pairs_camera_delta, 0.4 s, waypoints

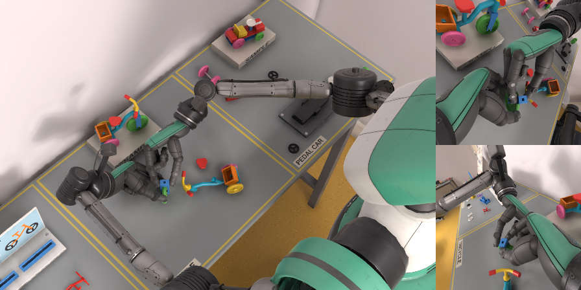R -122 80 1358, 5 100 8, -100 6 -8, 8, tips 16 29 124, 16 59 126, 7 45 64, -10 43 57, -21 41 52. L -129 98 1383, 84 41 34, 9 52 -85, 34, tips 15 -11 124, 15 -76 125, 6 -45 63, -10 -42 56, -22 -41 51. Base. Camera 1277, 6 -51 -86

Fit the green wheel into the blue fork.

R: position x=+0 y=+0 z=+0 rotation rx=+0.1 ry=+0.0 rz=+0.0 grip=-8 thumb thumb_x=+0 thumb_y=+8 thumb_z=-2 index index_x=+1 index_y=-8 index_z=-3 middle middle_x=+0 middle_y=+0 middle_z=+0 ring ring_x=+0 ring_y=+0 ring_z=+0 little little_x=+1 little_y=-1 little_z=+1 | L: position x=+0 y=+0 z=-1 grip=+1 thumb thumb_x=+0 thumb_y=+1 thumb_z=+0 index index_x=+0 index_y=-1 index_z=+0 middle middle_x=+0 middle_y=+0 middle_z=+0 ring ring_x=+0 ring_y=+1 ring_z=+0 little little_x=+0 little_y=+0 little_z=+0 | base forward=+0 left=+0 turn_left=+0.0
